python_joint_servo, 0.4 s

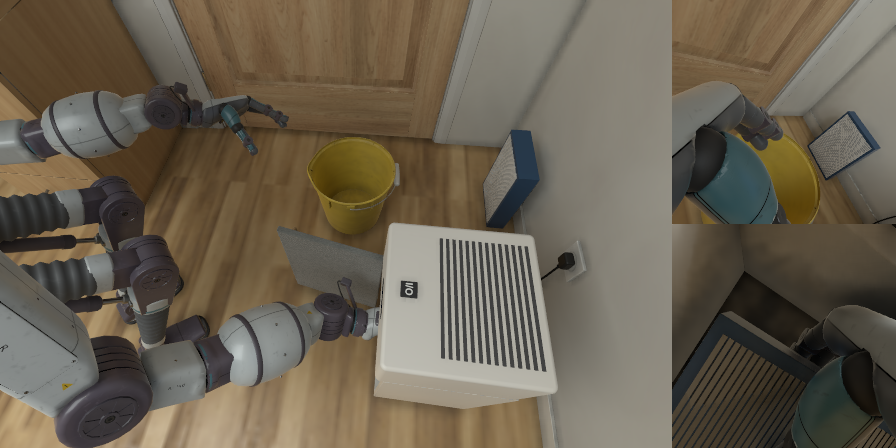R joints 26 19 -2 68 -89 -42 126, 585 -581 274, 47 -49 -74, 51 -53 68, 95, tips 21 2 155, 30 123 155, 6 113 154. L joints 14 13 -16 116 19 -28 66, 555 26 493, 34 -83 -44, -88 -44 17, 119, tips 21 13 152, 30 -130 154, 6 -130 154. Torso joints 263. Camera 316 -631 1172, 27 42 -87, 79 -61 -4
right.servo_j([0.457, 0.340, -0.028, 1.192, -1.551, -0.739, 2.203])
right.gripper.move(0.095)
right.move_thumb(0.021, 0.002, 0.155)
right.move_index(0.030, 0.123, 0.155)
right.move_middle(0.006, 0.113, 0.154)
left.servo_j([0.251, 0.226, -0.271, 2.020, 0.336, -0.491, 1.157])
left.gripper.move(0.119)
left.move_thumb(0.021, 0.013, 0.152)
left.move_index(0.030, -0.130, 0.154)
left.move_middle(0.006, -0.130, 0.154)
torso.move(0.263)

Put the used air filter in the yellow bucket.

right.servo_j([0.431, 0.338, -0.058, 1.198, -1.615, -0.793, 2.258])
right.gripper.move(0.077)
right.move_thumb(0.022, 0.023, 0.155)
right.move_index(0.030, 0.105, 0.158)
right.move_middle(0.006, 0.112, 0.154)
left.servo_j([0.252, 0.225, -0.271, 2.020, 0.335, -0.493, 1.157])
